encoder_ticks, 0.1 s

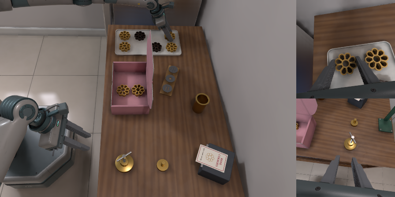R joints 81 67 -62 136 -107 94 65, 543 -332 191, 50 0 -86, -1 -100 0, 35. L joints 78 26 -70 36 -113 60 9, 932 384 21, 50 0 -87, 0 -100 0, 60. Torso joints 660. Base. Camera 695 -633 949, 8 53 -85, 100 -5 6
2966,2807,1339,3591,829,3117,2787,35,2933,2344,1254,2456,763,2730,2156,60,660,0,0,2048

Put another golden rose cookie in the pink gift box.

2966,2807,1339,3592,828,3118,2788,35,2940,2356,1253,2482,760,2740,2170,57,660,0,0,2048
